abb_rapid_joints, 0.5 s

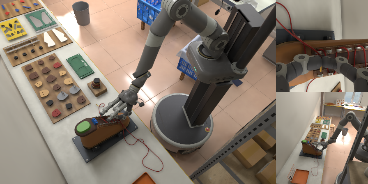R joints -7 45 6 120 -27 -46 39, 653 258 122, 58 58 -58, 62 15 77, 0, tips 0 -11 158, 30 105 171, 0 8 160, -30 106 171. Torso joints 866. Base. Camera 701 771 1128, -16 -55 -82, -98 21 5
MoveAbsJ [-7.3,44.9,6.0,119.7,-27.4,-46.3,39.3], vmax, fine, tool0;
g_MoveTo 0.0;
Set_thumb [0.0,-11.5,157.9];
Set_index [30.3,105.3,171.0];
Set_middle [0.0,8.0,160.4];
Set_ring [-30.3,105.6,170.9];
Set_torso [865.8];
Set_base [0.0,0.0,0.0];

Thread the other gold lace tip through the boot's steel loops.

MoveAbsJ [-16.7,41.4,-5.0,123.6,-28.4,-51.5,48.4], vmax, fine, tool0;
Set_thumb [0.0,-9.4,156.1];
Set_index [30.3,105.4,171.0];
Set_middle [0.0,3.7,158.2];
Set_ring [-30.3,106.1,170.7];
